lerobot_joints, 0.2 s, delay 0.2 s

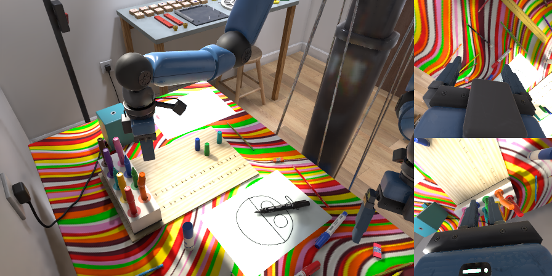R joints 4 26 82 0 -107 32, 588 -252 178, 1 0 -100, 59 81 1, 26. L joints 7 6 119 -3 -105 7, 507 281 233, 33 9 -94, 26 -97 0, 94. Torso joints 736. Base. Camera 905 205 711, -57 -47 -67, -64 77 0
{"right_j1.pos": 4.2, "right_j2.pos": 26.2, "right_j3.pos": 81.5, "right_j4.pos": 0.3, "right_j5.pos": -107.4, "right_j6.pos": 32.1, "right_grip.pos": 27, "left_j1.pos": 7.4, "left_j2.pos": 5.7, "left_j3.pos": 119.1, "left_j4.pos": -2.7, "left_j5.pos": -104.6, "left_j6.pos": 6.6, "left_grip.pos": 100, "t1.pos": 735.6, "forward.pos": 0.0, "left.pos": 0.0, "turn_left.pos": 0.0}

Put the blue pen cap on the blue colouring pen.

{"right_j1.pos": 7.7, "right_j2.pos": 11.0, "right_j3.pos": 100.4, "right_j4.pos": 0.1, "right_j5.pos": -111.1, "right_j6.pos": 11.1, "right_grip.pos": 27, "left_j1.pos": 7.4, "left_j2.pos": 5.7, "left_j3.pos": 119.0, "left_j4.pos": -2.7, "left_j5.pos": -104.5, "left_j6.pos": 6.6, "left_grip.pos": 100, "t1.pos": 735.6, "forward.pos": 0.1, "left.pos": 0.0, "turn_left.pos": 0.0}
